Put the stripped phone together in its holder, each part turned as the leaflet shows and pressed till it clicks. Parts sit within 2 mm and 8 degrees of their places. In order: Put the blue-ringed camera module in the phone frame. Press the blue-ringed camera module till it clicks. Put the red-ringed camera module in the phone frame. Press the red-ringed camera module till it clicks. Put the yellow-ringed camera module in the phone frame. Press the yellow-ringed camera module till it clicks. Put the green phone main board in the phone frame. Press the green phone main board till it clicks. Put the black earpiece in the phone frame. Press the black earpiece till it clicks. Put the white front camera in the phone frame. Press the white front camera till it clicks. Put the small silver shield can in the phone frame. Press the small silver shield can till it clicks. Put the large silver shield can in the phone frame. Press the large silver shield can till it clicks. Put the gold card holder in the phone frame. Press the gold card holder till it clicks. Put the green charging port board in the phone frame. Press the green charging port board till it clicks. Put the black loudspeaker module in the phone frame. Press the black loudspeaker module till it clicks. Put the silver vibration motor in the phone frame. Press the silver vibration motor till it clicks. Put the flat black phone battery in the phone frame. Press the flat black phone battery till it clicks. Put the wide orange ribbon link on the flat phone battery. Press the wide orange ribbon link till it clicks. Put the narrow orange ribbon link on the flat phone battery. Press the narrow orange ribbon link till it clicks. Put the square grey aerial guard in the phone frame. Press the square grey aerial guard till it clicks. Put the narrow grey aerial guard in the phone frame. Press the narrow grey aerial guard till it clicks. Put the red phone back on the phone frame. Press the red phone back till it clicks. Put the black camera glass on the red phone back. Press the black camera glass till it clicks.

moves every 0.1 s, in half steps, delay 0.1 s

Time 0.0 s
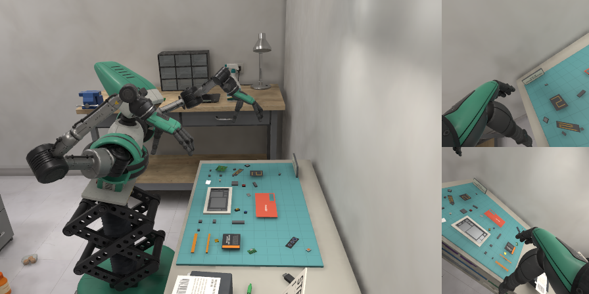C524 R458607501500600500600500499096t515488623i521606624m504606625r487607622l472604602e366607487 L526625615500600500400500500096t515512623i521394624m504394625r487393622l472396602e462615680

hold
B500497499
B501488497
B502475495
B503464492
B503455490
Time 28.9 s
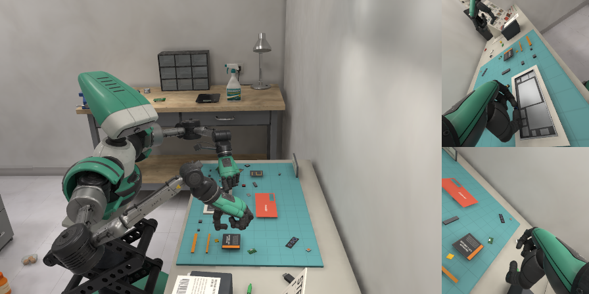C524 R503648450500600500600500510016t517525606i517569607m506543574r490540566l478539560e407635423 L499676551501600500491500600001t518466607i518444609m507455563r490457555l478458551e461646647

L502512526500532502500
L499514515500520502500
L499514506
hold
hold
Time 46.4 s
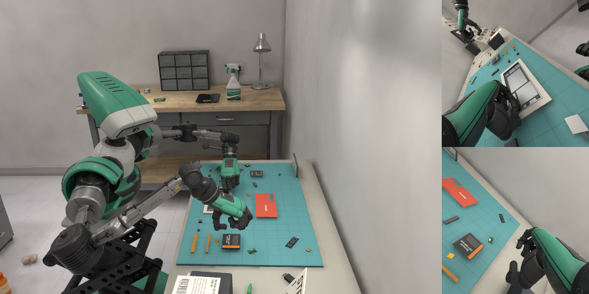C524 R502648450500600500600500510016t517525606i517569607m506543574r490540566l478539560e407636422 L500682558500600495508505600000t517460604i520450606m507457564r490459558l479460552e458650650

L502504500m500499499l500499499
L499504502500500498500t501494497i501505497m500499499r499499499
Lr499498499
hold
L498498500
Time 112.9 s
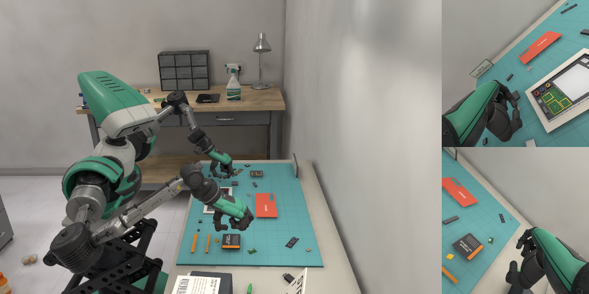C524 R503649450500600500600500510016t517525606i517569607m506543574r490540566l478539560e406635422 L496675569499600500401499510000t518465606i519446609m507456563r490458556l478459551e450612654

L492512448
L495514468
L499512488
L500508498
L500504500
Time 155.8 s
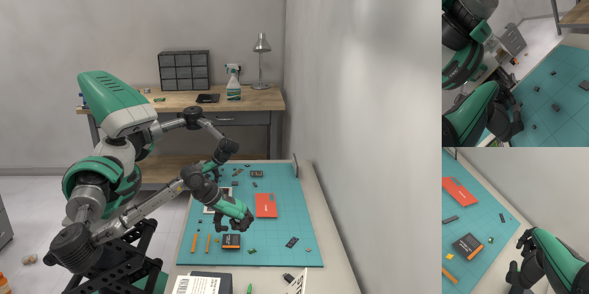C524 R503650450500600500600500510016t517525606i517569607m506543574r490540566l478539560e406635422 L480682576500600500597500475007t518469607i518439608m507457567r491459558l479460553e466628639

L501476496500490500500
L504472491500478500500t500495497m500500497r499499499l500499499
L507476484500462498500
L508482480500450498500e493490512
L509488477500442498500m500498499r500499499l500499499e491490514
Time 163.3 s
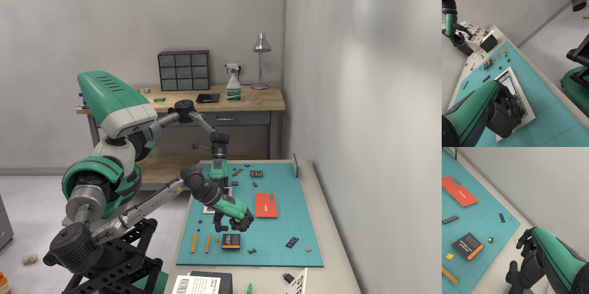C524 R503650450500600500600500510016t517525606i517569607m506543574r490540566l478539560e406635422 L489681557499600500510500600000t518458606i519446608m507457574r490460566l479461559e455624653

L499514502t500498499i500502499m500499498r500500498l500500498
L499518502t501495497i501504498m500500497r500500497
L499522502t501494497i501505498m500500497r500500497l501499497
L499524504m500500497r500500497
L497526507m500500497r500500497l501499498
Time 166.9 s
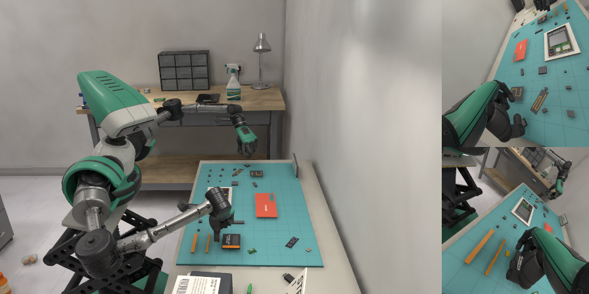C524 R491675479500600501499499600011t518528606i518566607m506544574r490540566l478539559e419643427 L524667611499600500448499585016t517475607i517431607m506456574r490460566l479461560e439626667

R495514505500492500500 L510498518500492500500
R498508500 L504498509
R500504500
R500502500500500500500 L500500500
L500500500
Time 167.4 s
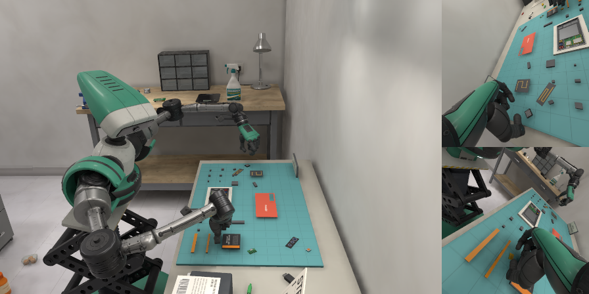C524 R490678480500600501493499600011t518528606i518566607m506544574r490540566l478539559e419644427 L527667614499600500444499583016t517475607i517431607m506456574r490460566l479461560e439626667

hold
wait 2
R500504502
R500508502498500500500
R500510502
R500512502
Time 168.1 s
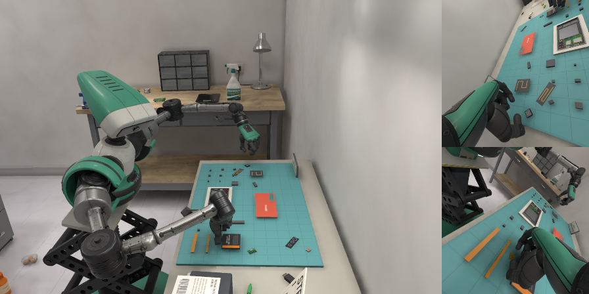C524 R490680480500600500493500600011t518528606i518566607m506544574r490540566l478539559e420644427 L527667614499600500444499583016t517475607i517431607m506456574r490460566l479461560e439626667

R500510500
R500508498
R500506498
R500506500
R500506500
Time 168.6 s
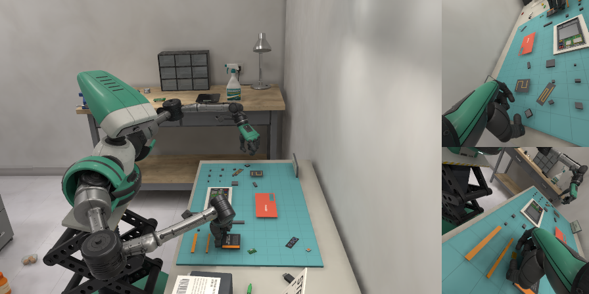C524 R490682480500600500493500600011t518528606i518566607m506544574r490540566l478539559e420645427 L527667614499600500444499583016t517475607i517431607m506456574r490460566l479461560e439626667

R500506500
R500506500
R498504500
R500498500
hold
R500500500i500500501
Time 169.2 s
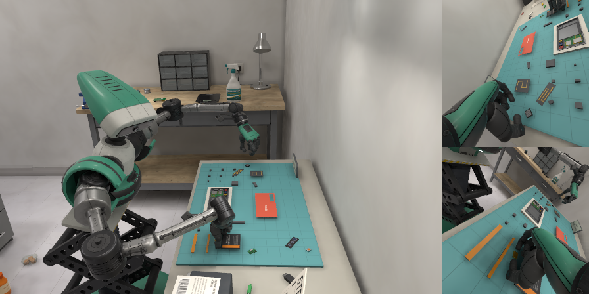C524 R491683480500600500493500600011t518528606i518566607m506544574r490540566l478539559e420645427 L527667614499600500444499583016t517475607i517431607m506456574r490460566l479461560e439626667

hold
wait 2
Rt500503500i500497500
R498500500t500505500i500495500
hold
Ri501495500
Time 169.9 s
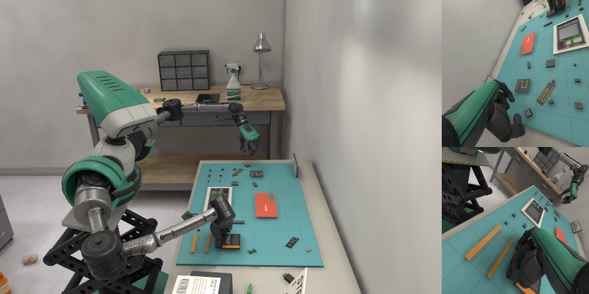C524 R490683480500600500493500600006t518532606i518563608m506544574r490540566l478539559e420645427 L527667614499600500444499583016t517475607i517431607m506456574r490460566l479461560e439626667

Ri501495500
Rt500501500i501495500
Rt500502500i500495500
Rt500500499i500499499
Rt500502498i500497498m500500498r500500498l501500499
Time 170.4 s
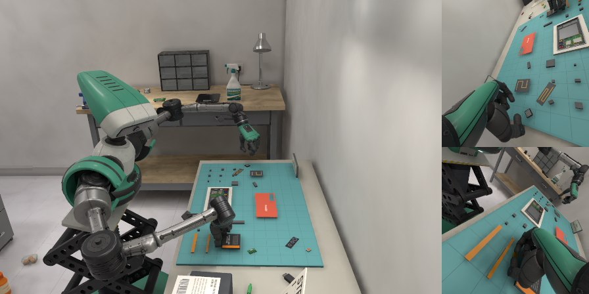C524 R490683480500600500493500600003t518533607i518558609m506544574r490540566l478539559e419645427 L527667614499600500444499583016t517475607i517431607m506456574r490460566l479461560e439626667

Rt500503498m500500497r500500497l501500497
R500502500t500504498i501495498m500500497r500500497
Rt500505498m500500497r500500497l500500497
Rt500506497i501494497m500500497r500500497
Ri501493497m500500497r500500497l501501498
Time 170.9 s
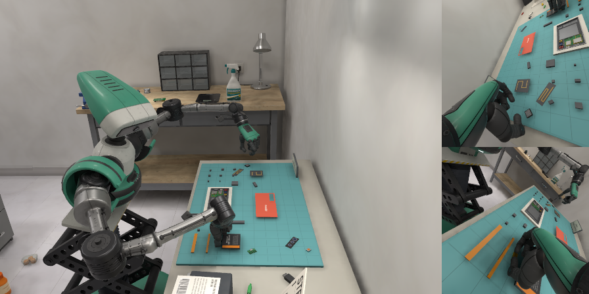C524 R490683480500600500493500600002t518533606i519558608m506544570r490540562l479539556e419645427 L527667614499600500444499583016t517475607i517431607m506456574r490460566l479461560e439626667

hold
Rm500500497r500500497l500501498
hold
Rm500500497r500501498l500500498
hold
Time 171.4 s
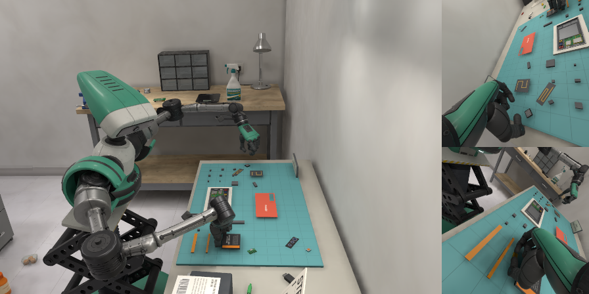C524 R490683480500600500493500600002t518533606i518558608m506544565r491541558l479540552e419645427 L527667614499600500444499583016t517475607i517431607m506456574r490460566l479461560e439626667

R500500500m500501497r499501499l500501498
R500494500
R500484502r500501499
R498470511
R498460525500502500500
R496464554500506500500r499501499
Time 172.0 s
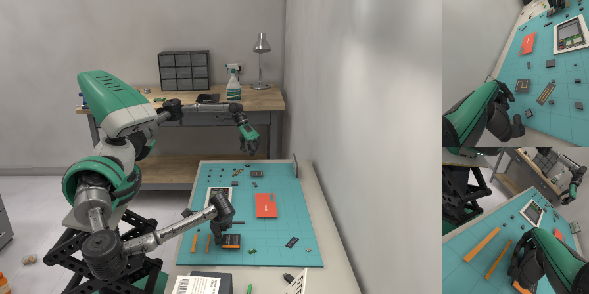C524 R490678482500600500493500600003t518533606i518558608m506545563r490542557l478541551e421644427 L527667614499600500444499583016t517475607i517431607m506456574r490460566l479461560e439626667

R496474579502508500500
R493484594504508501500
R493492600504508501500e533504517
R493498602504510499500e536504520
R493500602504510499500e539506524
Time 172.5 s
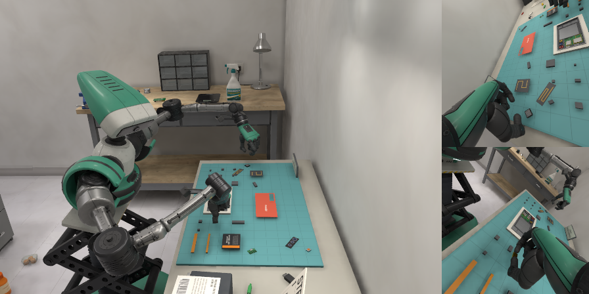C524 R489673505500600502500498600003t518533606i518558608m506545563r490542556l478541551e430645432 L527667614499600500444499583016t517475607i517431607m506456574r490460566l479461560e439626667

R493500602504510499500
R493500602504510499500
R493500602506510499500
R495500600506510499500
R495506592504508499500e543502543
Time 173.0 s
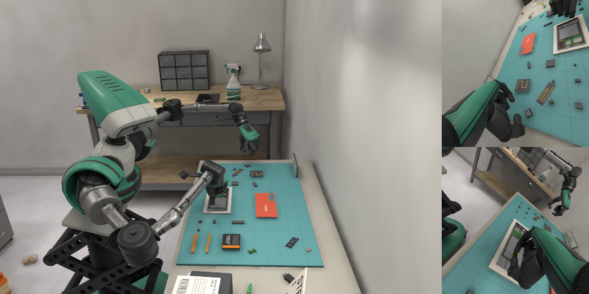C524 R488674533500600505509495599003t518533606i518558608m506545563r490542556l478541551e443648442 L527667614499600500444499583016t517475607i517431607m506456574r490460566l479461560e439626667

R496512579503506497500e536500539
R497518558503506497500
R497522538
R498518517502502500500
R499514504
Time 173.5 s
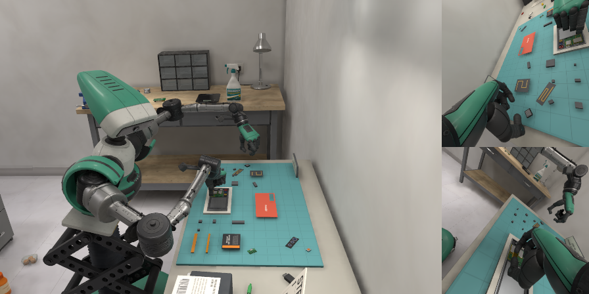C524 R487678550501600507514493599003t518533606i518558608m506545563r490542556l478541551e449649450 L527667614499600500444499583016t517475607i517431607m506456574r490460566l479461560e439626667

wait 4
R500500500
hold
hold
R500500500
R502504501
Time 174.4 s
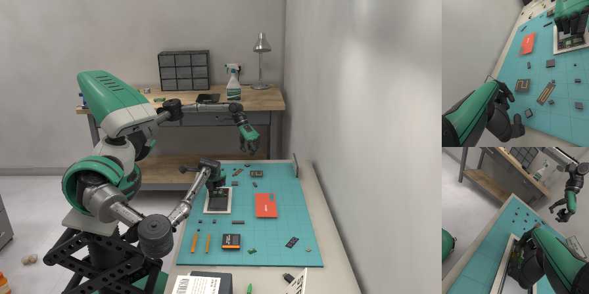C524 R487679550501600508514492599003t518533606i518558608m506545563r490542556l478541551e449649449 L527667614499600500444499583016t517475607i517431607m506456574r490460566l479461560e439626667

R502508501
R502508501
R502506500
R500504500
R500504500
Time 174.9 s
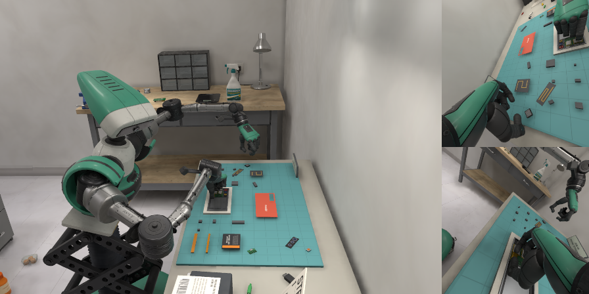C524 R488681550501600508514492599003t518533606i518558608m506545563r490542556l478541551e449650450 L527667614499600500444499583016t517475607i517431607m506456574r490460566l479461560e439626667

Rt500506498i502493496r500501500
R500500500
hold
hold
hold
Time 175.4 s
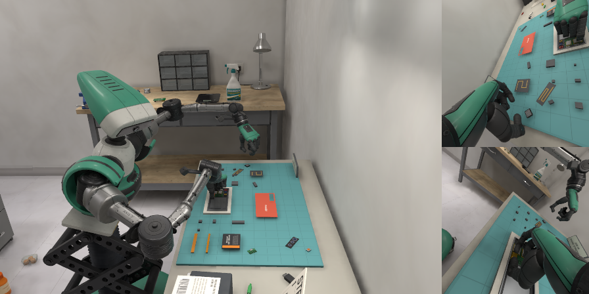C524 R488681551501600508514492599003t518533607i520557608m506545563r490543556l478541551e449650450 L527667614499600500444499583016t517475607i517431607m506456574r490460566l479461560e439626667

hold
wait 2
Rt500503498i500497498
Rt500499500i500501500
hold
Rt500498500i500502500
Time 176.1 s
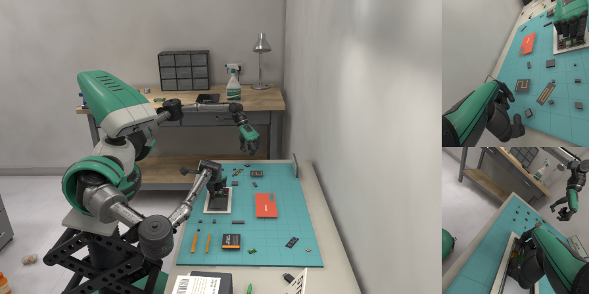C524 R488681551501600508514492599003t518533607i519558608m506545563r490543556l478541551e449650450 L527667614499600500444499583016t517475607i517431607m506456574r490460566l479461560e439626667

Rt500497500i500503500
Rt500498500
Rt500500501
Rt500501500
R498496500
R498494500
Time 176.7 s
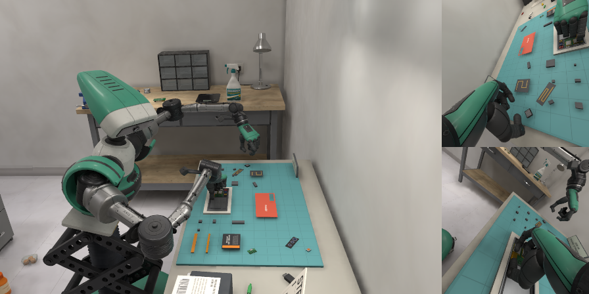C524 R488681551501600508514492599007t518531607i519561608m506545563r490543556l478541551e449650450 L527667614499600500444499583016t517475607i517431607m506456574r490460566l479461560e439626667

R500494500i499501500m500499504r500499502l500499502
R500496500m500499506r500498506l500498505
Ri499501500m500500506r500499504l500499504
Rt500501500m500500506r500497504
Ri500499500m500500506r500499505l501499505
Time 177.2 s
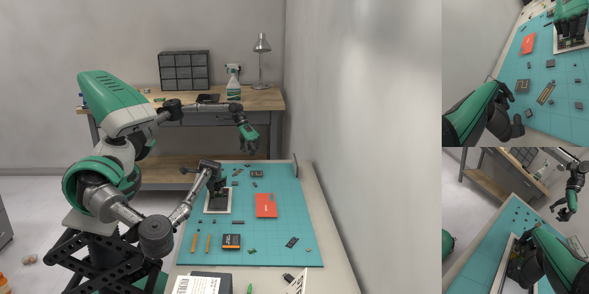C524 R488680551501600508514492599007t518531607i518562608m506544570r490541561l478540555e449650450 L527667614499600500444499583016t517475607i517431607m506456574r490460566l479461560e439626667

Rt500505500i500495500
R500500498
Ri500495500r500500501
R501500498t500502500i501495500
Ri501495500
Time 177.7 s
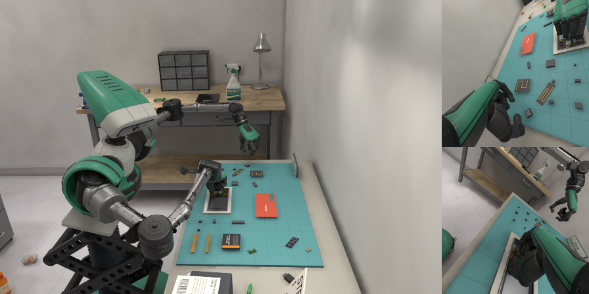C524 R488681550501600508514492599000t518536607i519556608m506544574r490540566l479539560e449650450 L527667614499600500444499583016t517475607i517431607m506456574r490460566l479461560e439626667

R501498498t500502500i501495500
Rt500503500
R500500498t500504500
R500500498t500505499
R500500498t500502498i500498498
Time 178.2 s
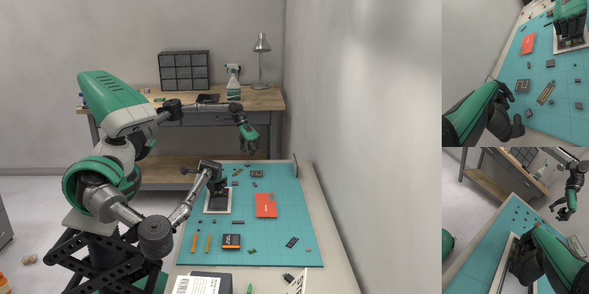C524 R488681550501600508514492599000t518540607i520552609m506544574r490540566l479539560e448650449 L527667614499600500444499583016t517475607i517431607m506456574r490460566l479461560e439626667

Rt500502498i500497498m500500498r500501498l500501498
Rm500500497r500500497l501500497
Rm500500497r500500497l501500497
Rm500500497r500500497l501501498
Rm500500497
R500500500502498500500r500501498l500501499
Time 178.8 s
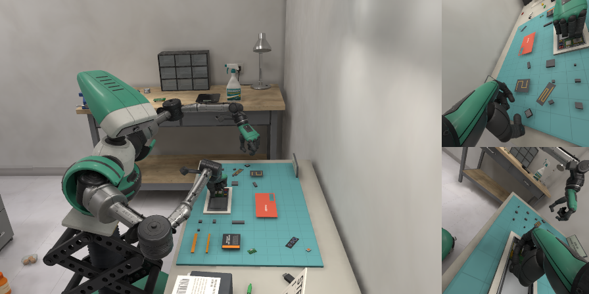C524 R488681550501600508514492599000t517540606i519551608m507544570r490540562l479540556e448650449 L527667614499600500444499583016t517475607i517431607m506456574r490460566l479461560e439626667

R500502502
R500504502l500500499
R498508500
R498510499t501504498i501497498
R500514498t501506497i501495497m500500498r500501499l500500499
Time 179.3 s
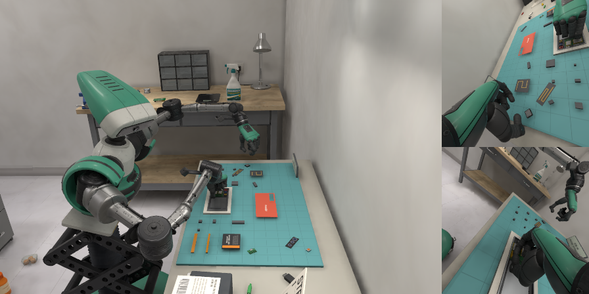C524 R488681550502600509514491599000t517540606i519551607m507544569r490541561l479540555e448651449 L527667614499600500444499583016t517475607i517431607m506456574r490460566l479461560e439626667

R498516500i501494497m500500497r500501497l500501498
R498520500m500500497
R498524499m500500497r500501497l500501498
R498528499l500501498
R502500500500500500500m500501498
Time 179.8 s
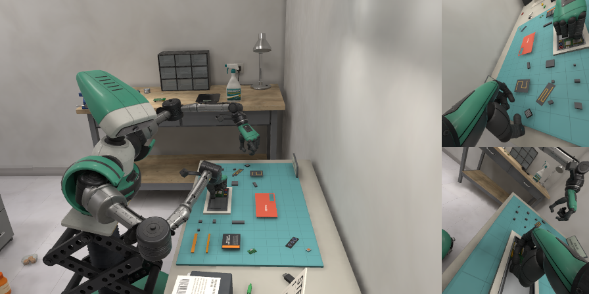C524 R488682550502600510514490599000t517540605i520550606m507544564r490543557l478542552e448651449 L526667614499600500444499583016t517475607i517431607m506456574r490460566l479461560e439626667

R500500500498500500500
R500502502r500501499
hold
hold
hold
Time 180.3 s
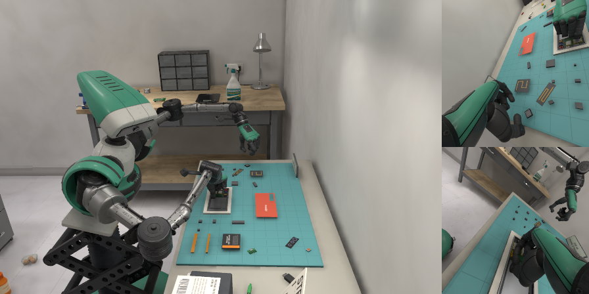C524 R488681550502600509514491599000t517540606i519550607m507545563r490543556l478542551e448651449 L527667614499600500444499583016t517475607i517431607m506456574r490460566l479461560e439626667

R498490500
R498480500499500502500
R500482500
R500492500500500500500t501506497
hold
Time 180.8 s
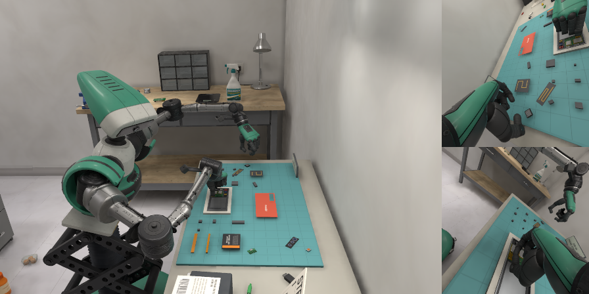C524 R488679550501600508514492599000t517540606i519550607m507545563r490544556l478542551e449650450 L527667614499600500444499583016t517475607i517431607m506456574r490460566l479461560e439626667

hold
R504486489500504500500i501495497
R509474475500508500500t501503498i500499498m500500502r499499502l500499501
R516474453498516500500t501496500i499507500m500497505r500499503l501499503
R523482431498524500500t500491502i498512501m499499509r500497508l501498507
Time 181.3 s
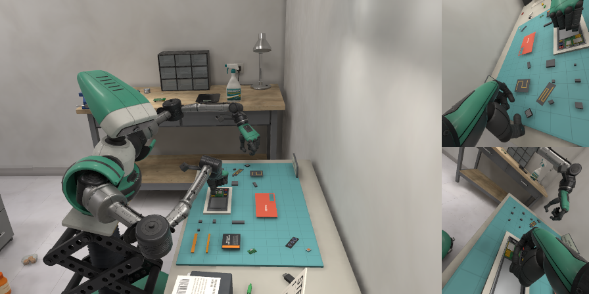C524 R490674544502600508520492598000t517539606i519552607m507544565r490543558l478541552e446648446 L527667615499600500444499583016t517475607i517431607m506456574r490460566l479461560e439626667

R529490415498530500500l501498506
R532496410496532501500t500495500m500501505e452482454
R532498410496532501500i500502500r500500502l500500502
R532498410496530501500m500500502r500500502
R532502408497530503500l500500501
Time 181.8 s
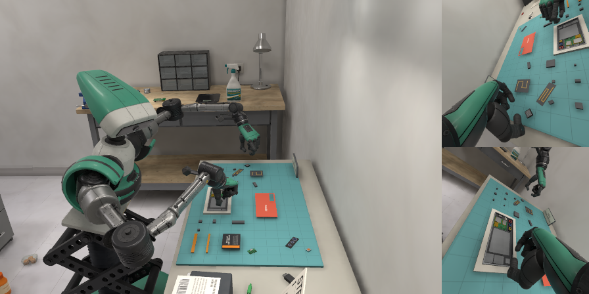C524 R499673520503600505547494588007t518531606i518562608m506544574r490540565l479539559e434645435 L527667614499600500444499583016t517475607i517431607m506456574r490460566l479461560e439625667

R534500408499532502500 L500500500
R534500410498532500500
R532500410496532501500
R532498410496532501500
R532500410497530503500e474486486
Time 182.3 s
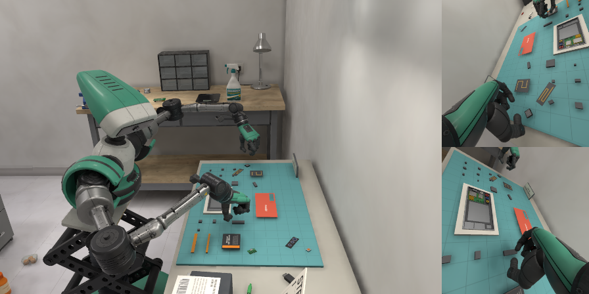C524 R508673495503600502572497570007t518531606i518563608m506544574r490540566l478539559e423643429 L527667614499600500444499583016t517475607i517431607m506456574r490460566l479461560e439625667

R532500410499532502500
R532500410498532500500
R530506417496528501500
R526510428497524503500
R520514446499520502500
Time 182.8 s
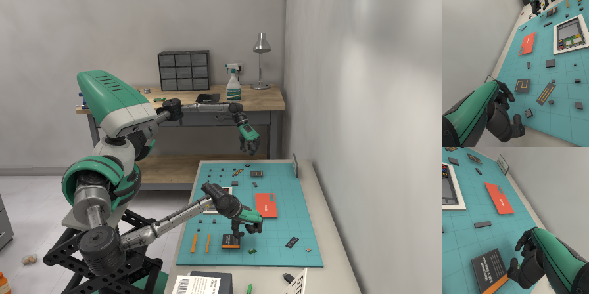C524 R516674472500600500588500548007t518531606i518563608m506544574r490540566l478539559e419641427 L527667614499600500444499583016t517475607i517431607m506456574r490460566l479461560e439626667

R514518464500514500500
R506518480
R501512494
R500506500
R500502500
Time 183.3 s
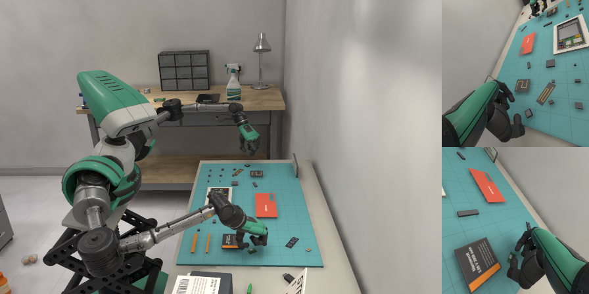C524 R517678466500600500591500542007t518531606i518563608m506544574r490540566l478539559e418642426 L527667614499600500444499583016t517475607i517431607m506456574r490460566l479461560e439626667

hold
R498500500
hold
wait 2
R500508500498502500500
R500518498
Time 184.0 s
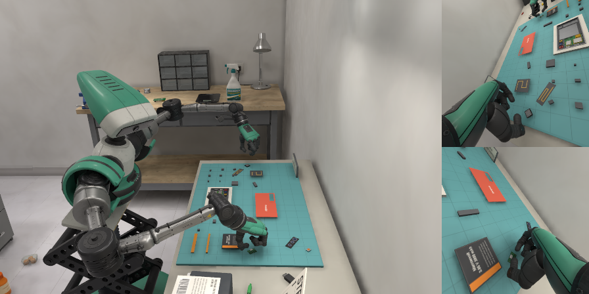C524 R517679466500600499591500542007t518531606i518563608m506544574r490540566l478539559e418642426 L527667614499600500444499583016t517475607i517431607m506456574r490460566l479461560e439626667

R500518500500502500500
R500512500
R500508500
hold
R500502500
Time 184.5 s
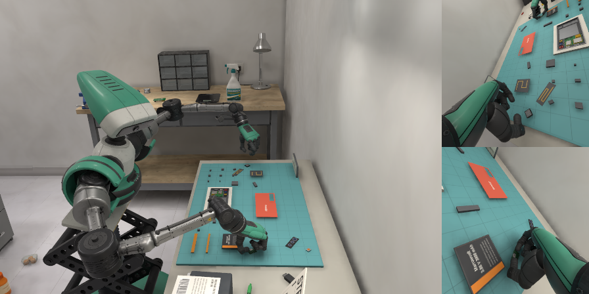C524 R517682466500600499591500541007t518531606i518563608m506544574r490540566l478539559e418643426 L527667614499600500444499583016t517475607i517431607m506456574r490460566l479461560e439626667

hold
hold
Rt500503500i500497500
Rt500505500i500495500
hold
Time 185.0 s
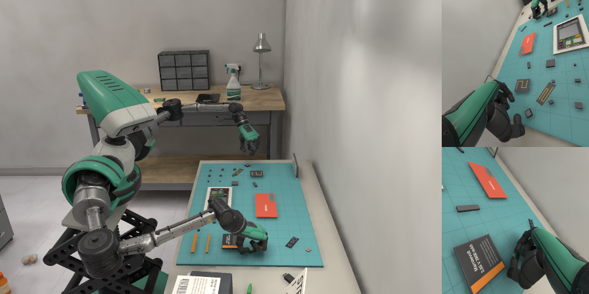C524 R518683466500600499591500541005t518533606i518561608m506544574r490540566l478539559e418643426 L527667614499600500444499583016t517475607i517431607m506456574r490460566l479461560e439626667

Ri501495500
Ri501495500
Rt500497500i501495500
Rt500498500i499500500
Rt500501499i500499499m500500499r500500499
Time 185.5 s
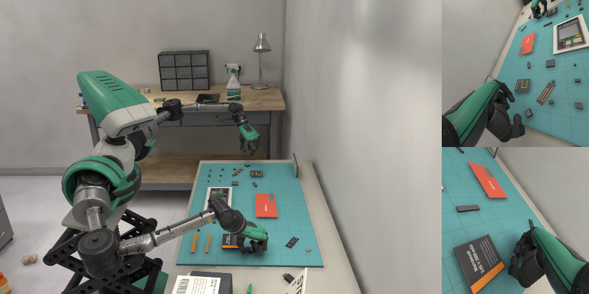C524 R518682466500600499591500541000t518534606i519555608m506544574r490540566l478539559e418643426 L527667614499600500444499583016t517475607i517431607m506456574r490460566l479461560e439626667

Rt500503498i500498498m500500497r500500497l501500498
Rt500504498i500497498
Ri501496499m500500497r500500497l501500497
Rt501505498i501496498m500500497r500500497
Rt501506498i501495498m500500497r500500497l500500498
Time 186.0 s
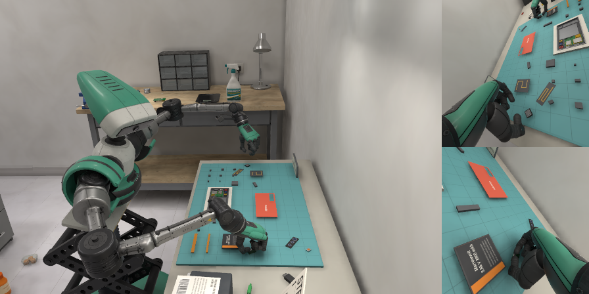C524 R517683466500600499591500541000t518535606i519555607m506544571r490540562l479539557e418643426 L527667614499600500444499583016t517475607i517431607m506456574r490460566l479461560e439626667

R500498500t501507497i501494497m500500497r500500497l500500498
R500492500m500500497r500500497l500501498
R499484502500498500500
R496472509500488500500m500500497r500501498l500501498
R492464518500476500500
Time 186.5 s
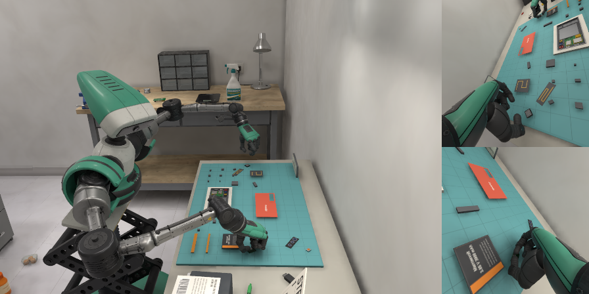C524 R517680467500600499590500543000t518535606i519555608m506544566r490540559l479540554e419642426 L527667614499600500444499583016t517475607i517431607m506456574r490460566l479461560e439626667

R485468530500462500500
R479476540500448500500m500501498r499501499l500501498e518494506
R478484546500438502500
R477490549500434502500
R475494551500434500500r500501499
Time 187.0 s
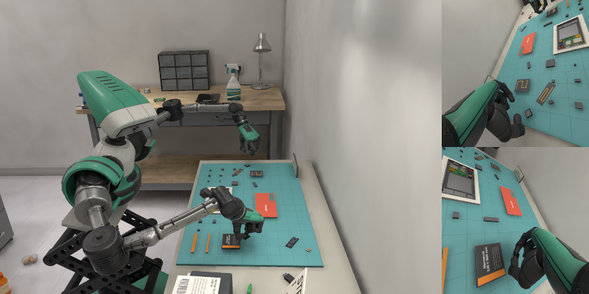C524 R513674476500600499563501578000t518535606i519555608m506545563r490541557l478541551e424642429 L527667614499600500444499583016t517475607i517431607m506456574r490460566l479461560e439626667

R475498549500434500500
R475500549500434502500
R477500549500434502500
R477498551500434502500e545502533
R477498551500434500500e548498536
